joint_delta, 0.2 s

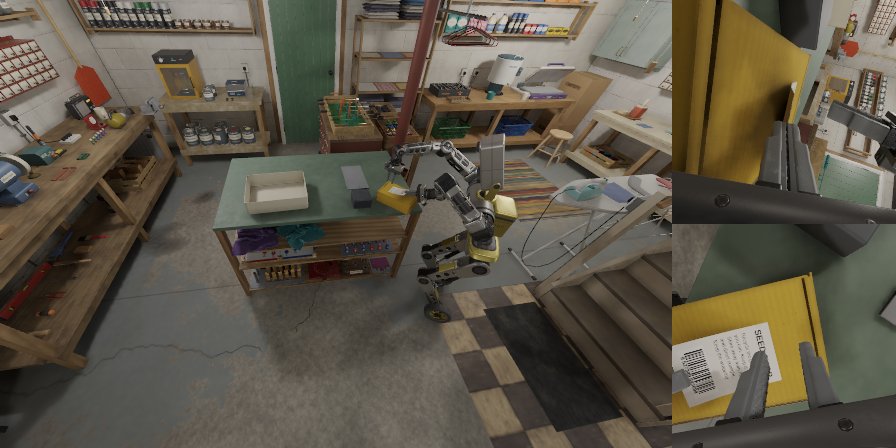R joints 121 14 -125 56 -45 81 137, 571 -110 1004, 5 13 -99, 96 -28 1, 28. L joints 127 -12 -123 116 43 -79 -135, 446 -86 963, 93 -16 -32, 31 -9 95, 0. Torso joints 319. Base. Camera 463 1242 1925, 23 -66 -72, -93 -36 3

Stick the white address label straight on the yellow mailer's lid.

R505513497542496478517500 B500500500
